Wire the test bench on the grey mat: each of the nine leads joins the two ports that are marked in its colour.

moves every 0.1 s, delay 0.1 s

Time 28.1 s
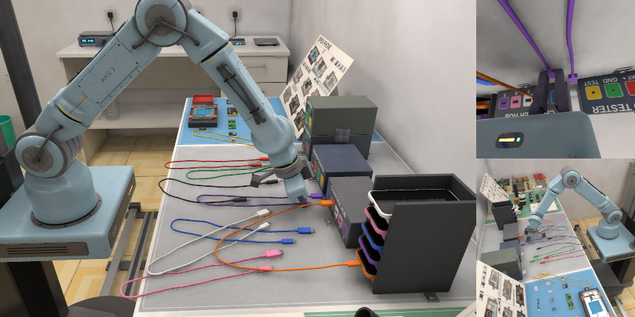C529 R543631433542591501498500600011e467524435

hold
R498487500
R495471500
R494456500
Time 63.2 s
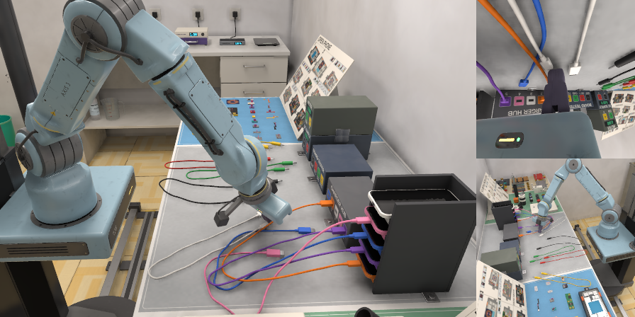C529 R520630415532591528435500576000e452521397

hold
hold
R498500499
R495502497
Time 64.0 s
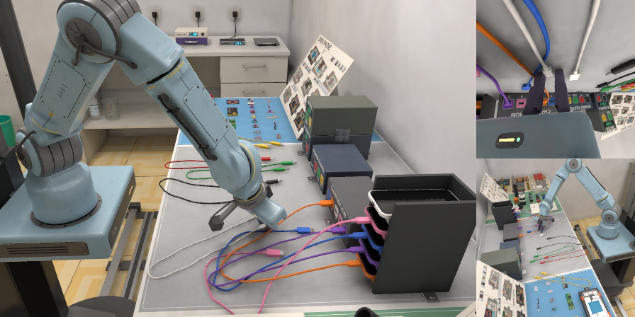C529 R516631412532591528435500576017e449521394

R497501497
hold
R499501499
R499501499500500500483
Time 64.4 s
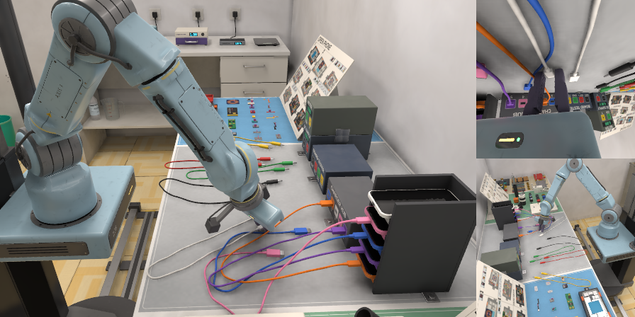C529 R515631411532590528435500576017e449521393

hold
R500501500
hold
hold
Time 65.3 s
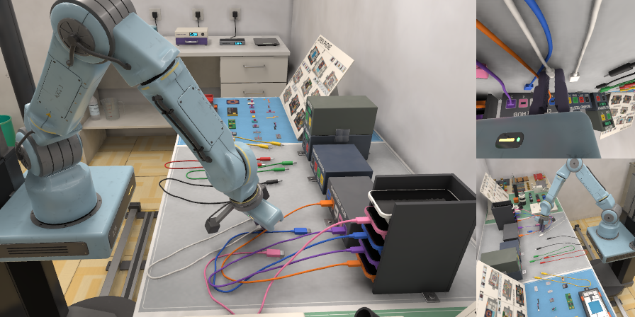C529 R515631411533590528435500576011e449521393

R503458494500506499500
R511456489500512499500
R519461483501516498500
R524468477501518498500
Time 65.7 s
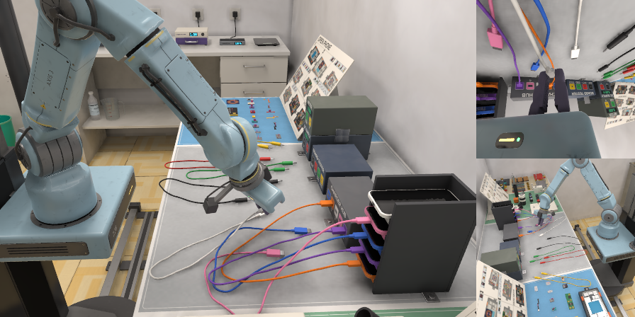C529 R517616408536590525442501582011e441512400

R526475474501518498500
R527477475500518498500
R529478474500518498500
R531479473500518498500
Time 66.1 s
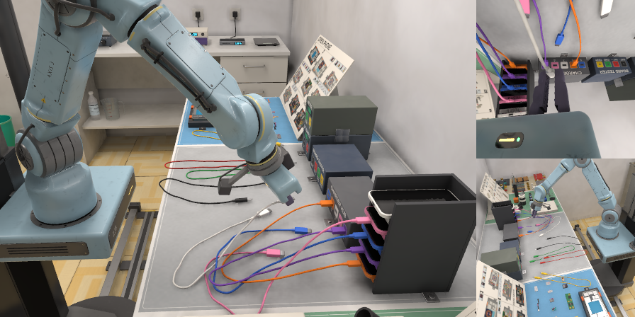C529 R530602397545588513470501595011e443510407

R533480469500517498500
R534480467500515498500
R530483469500510499500
R524485474
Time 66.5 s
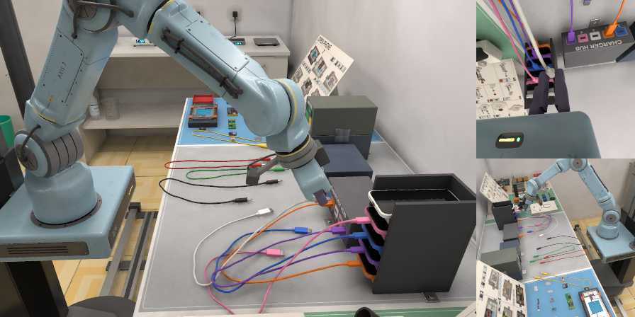C529 R544593383549587503493501600011e451515408

R514491484
hold
hold
R500500501
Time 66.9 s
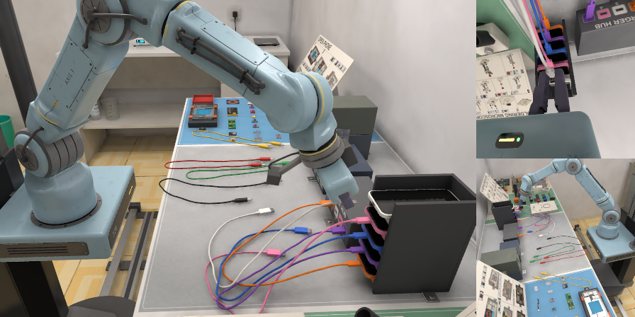C529 R549590378549587502495501600011e453518406

hold
hold
R506499497
R511499494
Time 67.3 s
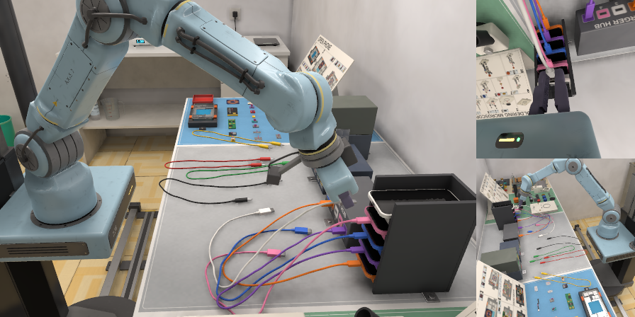C529 R549590378549587502494501600011e453518406

R512500494
R509499497
R507499500
R507500500500501500500
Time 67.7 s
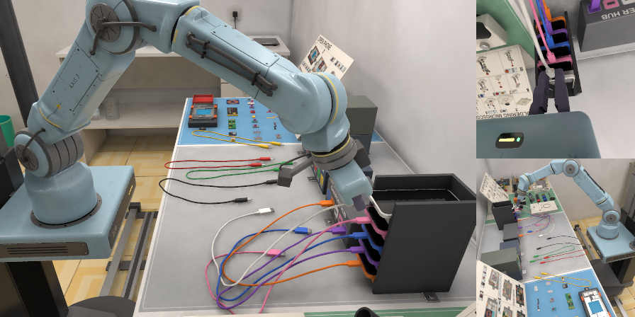C529 R554590376549587502494501600011e457521405

R507500500
R507500500
R507500501
R508500501
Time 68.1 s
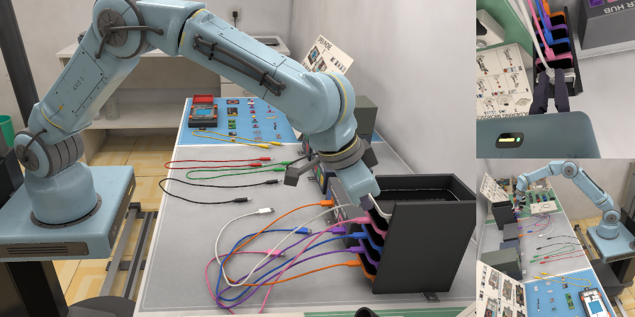C529 R556590376548588502495500600011e459523405

R507500501
hold
R501500500500499499500
R498500500
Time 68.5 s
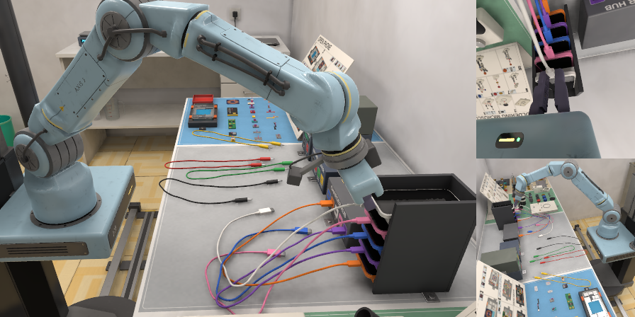C529 R557590376548588502495500600011e460524405

hold
R498500500
hold
hold
R500500500500500500510
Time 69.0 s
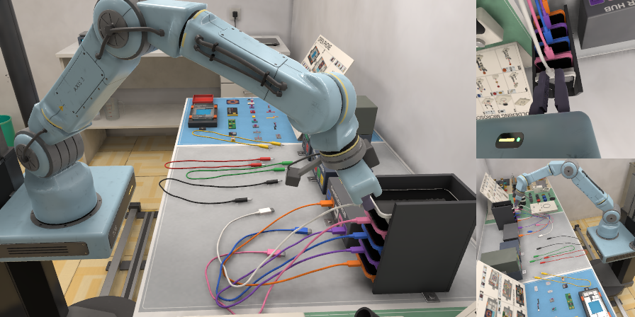C529 R557590376549587502495501600011e459523405

R500500500500500500507
hold
hold
hold
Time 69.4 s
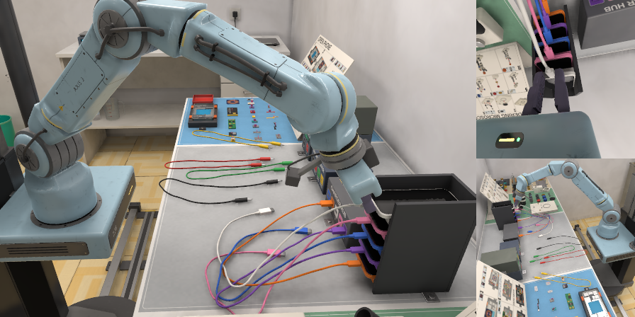C529 R557590376549587502495500600018e459523405

hold
R492488502
R483480505
R475492517500503501500
R474514528500505502504e484480524
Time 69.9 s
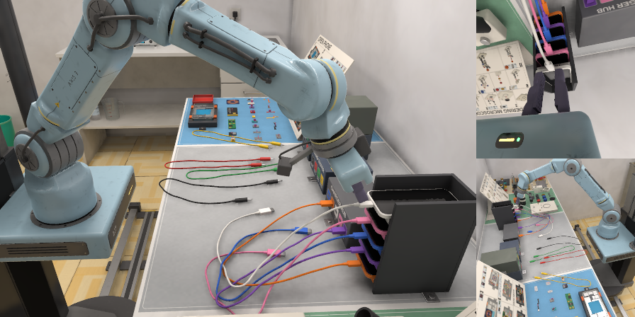C529 R550585379548587501497500600018e453517408

R478527533500506502500
R481534533501507502500
R485538531501508503500
R486540531500508503500
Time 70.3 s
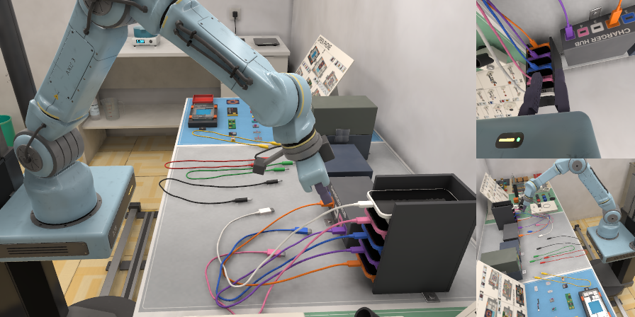C529 R542597392546589498506500600022e451513416

R487540531500507503500
R486540530500506502500
R488536527500503501500
R490529522500501501500
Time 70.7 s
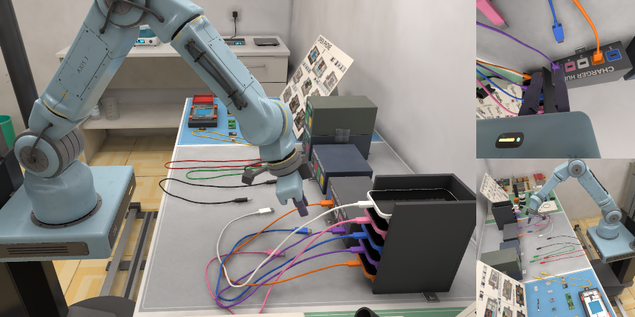C529 R536615405543590493516500599022e455514425

R495516512
R498505504
hold
R500500500
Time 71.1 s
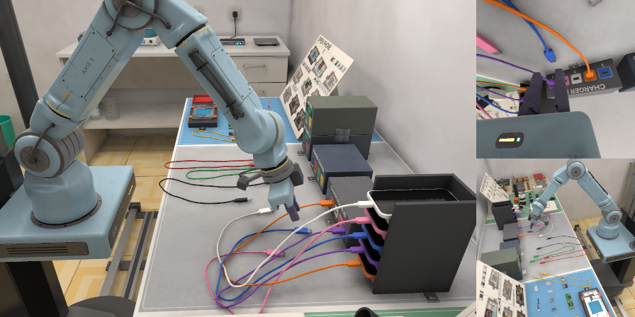C529 R534620409542591493516500599022e457516427

hold
hold
R503507500500498500500
R505514500500496500500
R505517499500496500500
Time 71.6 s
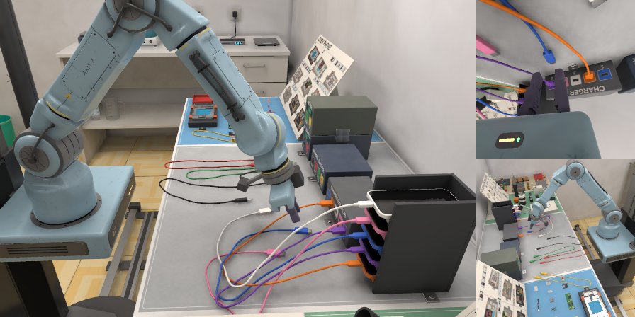C529 R535623409542591494514500599022e458517426

R504515500500497500500
R503512500
R502509500
R501507500
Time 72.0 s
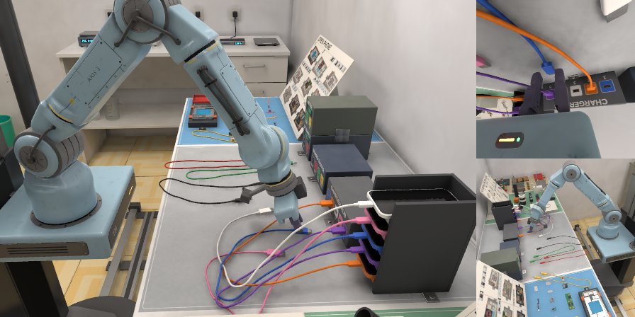C529 R536629409542591496510500599022e462521423

R501507500
R501506500
R501504500
R501502500
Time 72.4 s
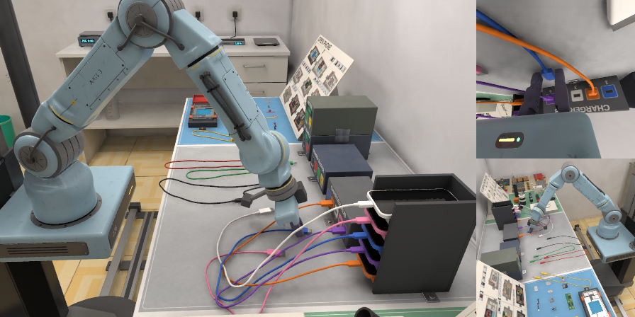C529 R537631409542591495510500599022e464523422

hold
R501502500500500500478
hold
hold
hold
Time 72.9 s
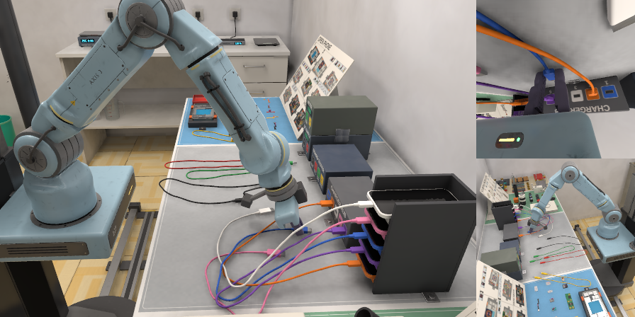C529 R537631409542591496510500599016e464523422

hold
hold
hold
hold
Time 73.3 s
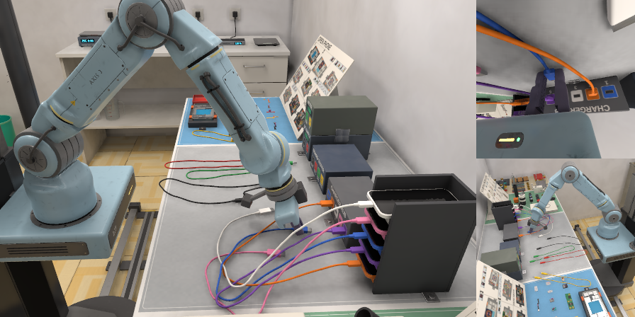C529 R537631409542591496510500599015e464523422

R499490502
R498479506
R502472517500497500500
R508474529500494500500
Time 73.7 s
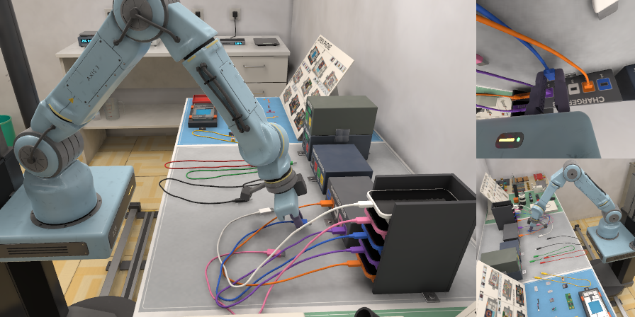C529 R536625411542590496510500600015e462520424

R514480536500491500500
R516483537500491500500
R515488533500493500500
R512491528500496500500
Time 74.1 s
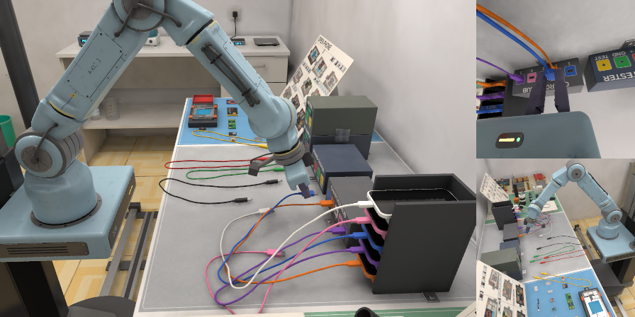C529 R542617426542591501498500600015e459517432

R506495515
R502498505
hold
hold
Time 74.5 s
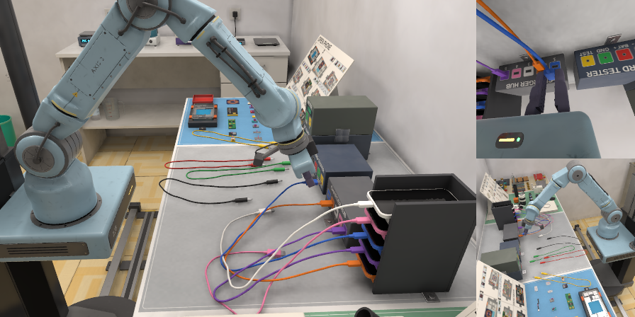C529 R545615432543590502495500600015e460517436

hold
hold
R502506500
R503512500
R504516500
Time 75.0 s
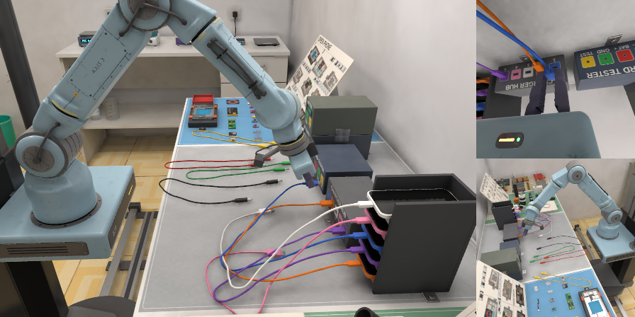C529 R545618432542591502495500600015e461519436

R504516500
R505515500
R506511500
R506507500
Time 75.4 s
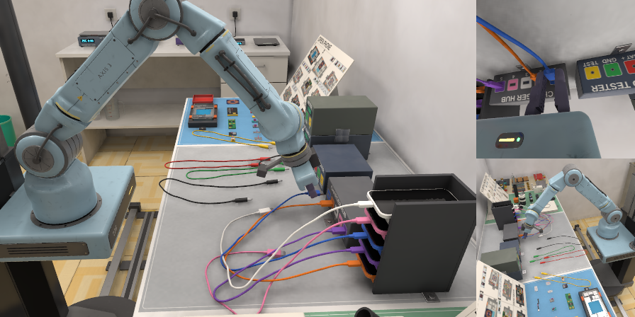C529 R547623432542591502495500600015e464522436

R507503500
R506501500
R506500501
R506500501
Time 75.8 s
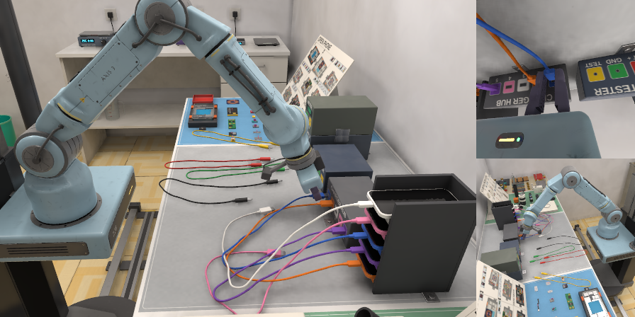C529 R550625432542591502495500600015e467524436

R507500500
R509500500
R511500500
R513501501
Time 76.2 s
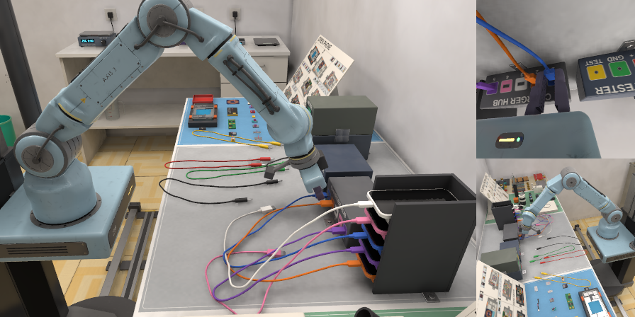C529 R551624432541591502496500600015e468526436

R515501501
R514501500
R510500500
R505500500
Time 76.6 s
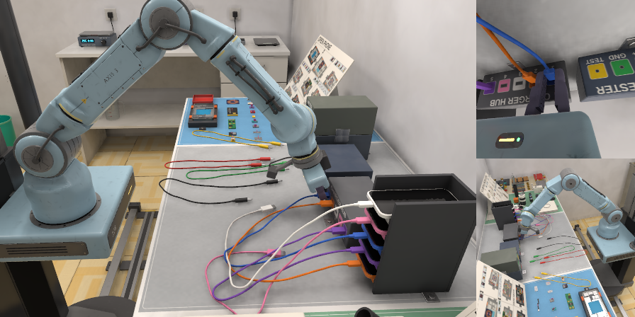C529 R553624432540591502496500600015e469527437

R499500500
R498500500
R498500500
hold
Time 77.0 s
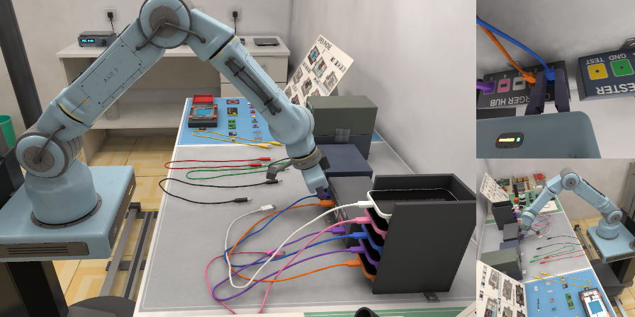C529 R553625432543590502495500600015e468526436

hold
R500500500500500500500
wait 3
R500500500500500500510
R500500500500500500504
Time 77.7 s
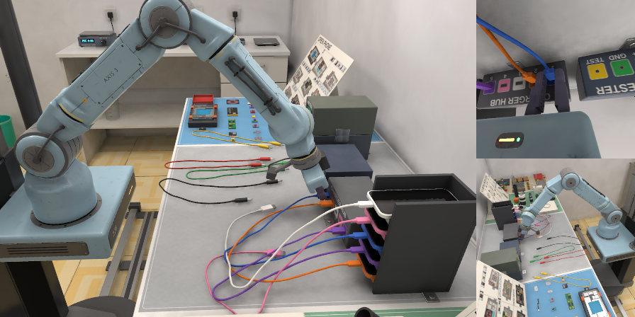C529 R553625432543590502496500600015e468526436

hold
hold
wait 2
R493488499
R485477496
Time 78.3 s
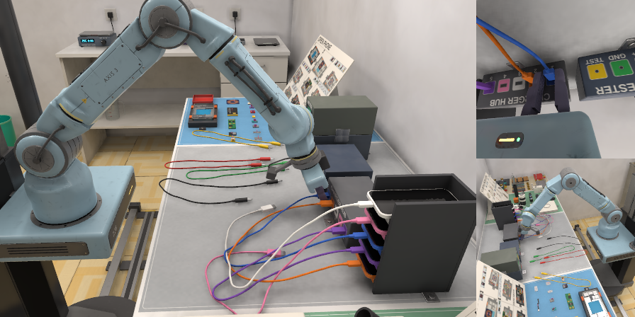C529 R553625432543590502495500600019e468526436

R475477484
R470488470500500500503
R468496462
R467500460
